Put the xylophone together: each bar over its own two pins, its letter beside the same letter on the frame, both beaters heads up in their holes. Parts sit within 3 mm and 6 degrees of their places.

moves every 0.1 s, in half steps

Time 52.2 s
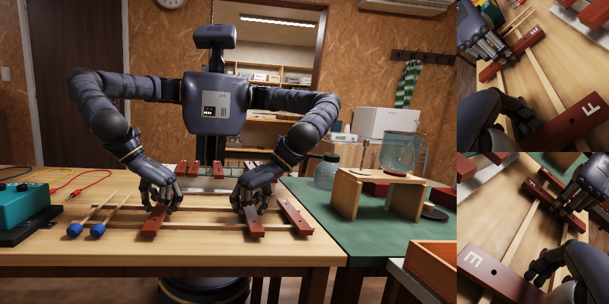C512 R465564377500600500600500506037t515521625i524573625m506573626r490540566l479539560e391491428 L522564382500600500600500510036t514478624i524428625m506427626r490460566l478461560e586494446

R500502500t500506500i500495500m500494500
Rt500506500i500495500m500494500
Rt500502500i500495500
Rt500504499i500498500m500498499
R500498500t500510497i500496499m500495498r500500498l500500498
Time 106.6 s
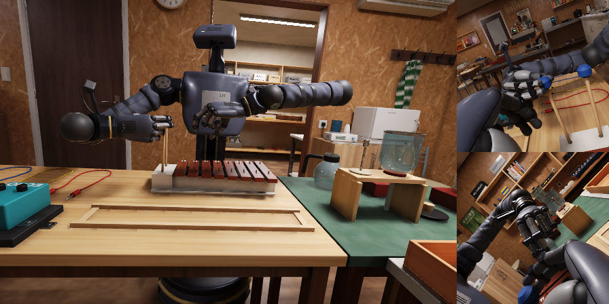C512 R454516421541502591591494460022t516527624i523564625m506564625r490541561l478540555e377533456 L486521421450585518584542533037t515479624i524427626m506427626r490460566l478461559e600482456

R502510498
R496504503498500498500
R493502507497500496500
R491500507495500495500
R489500508495500495500
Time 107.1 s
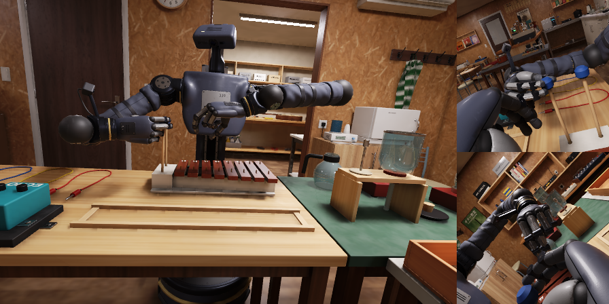C512 R452516422541504591591490460022t516527625i524565625m506564625r490541562l478540555e377534457 L486521421450585518584542533037t515479624i524427626m506427626r490460566l478461559e600482456

R491500507497500496500
hold
R498500502
hold
hold
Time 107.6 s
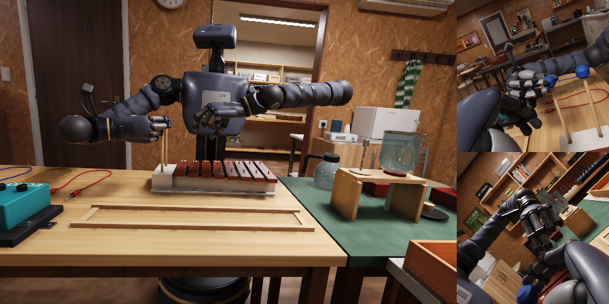C512 R451516423541504591591489460022t516527625i524565625m506564625r490541562l478540555e376534458 L486521421450585518584542533037t515479624i524427626m506427626r490460566l478461559e600482456

Rt499502500m500499500l500500501
Rt500501500i500499500m500499500l500500501
Rt500499500i500501500m500501500l500500499
R500500500500500498500t500498500i500502500m500502500l500500499
Rt500496500i500504500m500504500
Rt500495500i500505500m500505500
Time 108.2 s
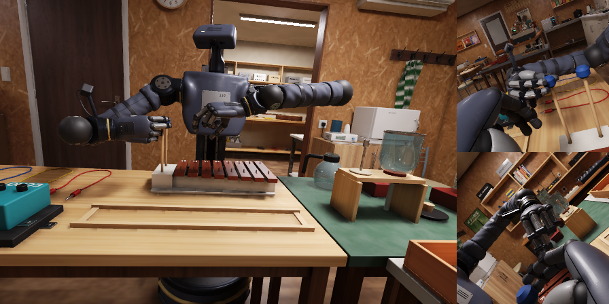C512 R451516423541503591591488460027t516525625i524567625m506566625r490541562l478540555e376534458 L486521421450585518584542533037t515479624i524427626m506427626r490460566l478461559e600482456

Rt500495500i500507500m500508500r500500502l500500502
Rt499497500l501499502
Rr500500502l501499503
Rr500500502
R500500498r500500502l500500502
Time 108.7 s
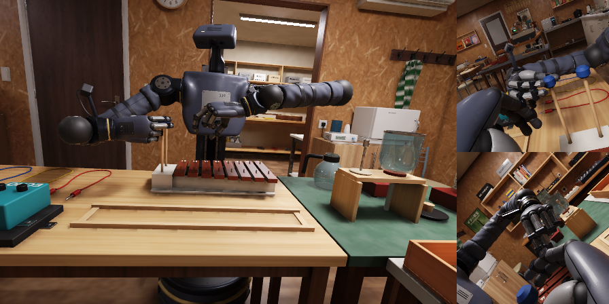C512 R451516423541503591591488460039t515520625i524574625m506574626r490540564l479539558e376534458 L486521421450585518584542533037t515479624i524427626m506427626r490460566l478461559e600482456

R497498490
R492498483r500500501
R488498473
R486498468
R491500479
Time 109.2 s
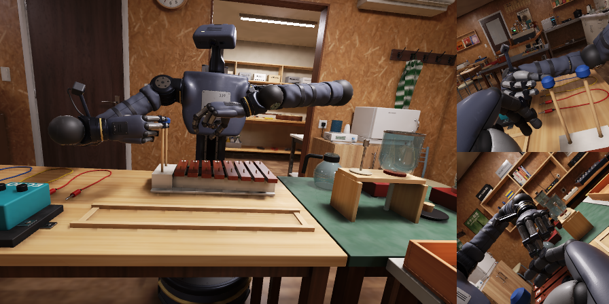C512 R449516417541503591591488460039t515520625i524574625m506574626r490540566l478539559e378533455 L486521421450585518584542533037t515479624i524427626m506427626r490460566l478461559e600482456

hold
hold
hold
hold
R497500492t500501500i500499500m500499500
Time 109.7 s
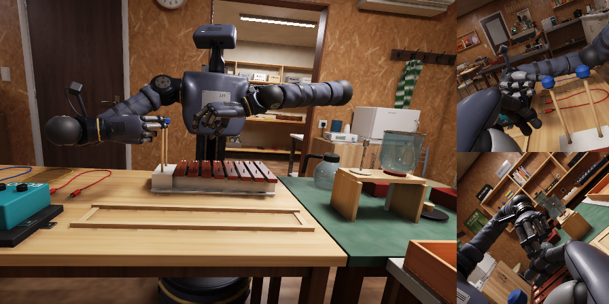C512 R449516416541503591591488460039t515520625i524574625m506574626r490540566l478539559e379533454 L486521421450585518584542533037t515479624i524427626m506427626r490460566l478461559e600482456

R492498485
R488498473
R485498466
R488496473
R492494487
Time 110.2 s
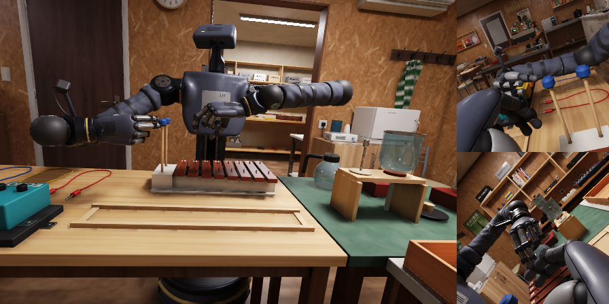C512 R446516410541503591591488460037t515521625i524573625m506573625r490540566l478539559e382532450 L486521421450585518584542533037t515479624i524427626m506427626r490460566l478461559e600482456

R490486487
R486480484
R485480482
R490486485
R495492493
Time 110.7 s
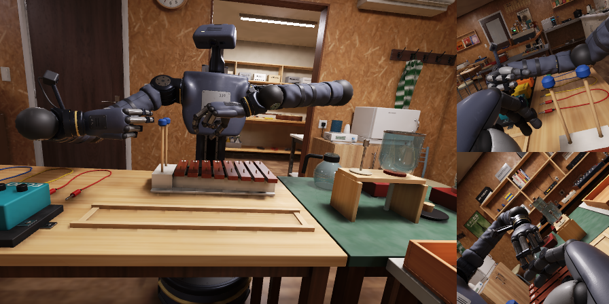C512 R442511405541503591591488460037t515521625i524573625m506573625r490540566l478539559e383529446 L486521421450585518584542533037t515479624i524427626m506427626r490460566l478461559e600482456

hold
hold
hold
hold
hold
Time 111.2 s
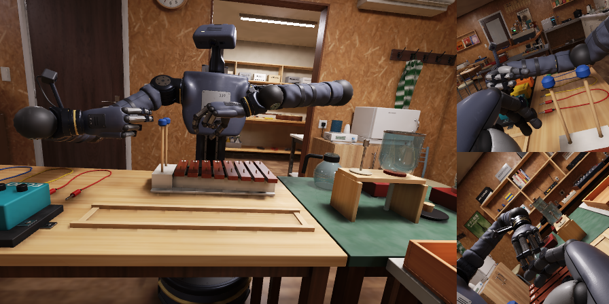C512 R442511405541503591591488460037t515521625i524573625m506573625r490540566l478539559e383529446 L486521421450585518584542533037t515479624i524427626m506427626r490460566l478461559e600482456

hold
hold
hold
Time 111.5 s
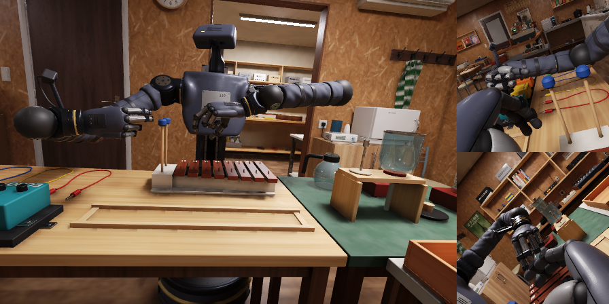C512 R442511405541503591591488460037t515521625i524573625m506573625r490540566l478539559e383529446 L486521421450585518584542533037t515479624i524427626m506427626r490460566l478461559e600482456

hold
hold
hold
hold
hold
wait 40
done
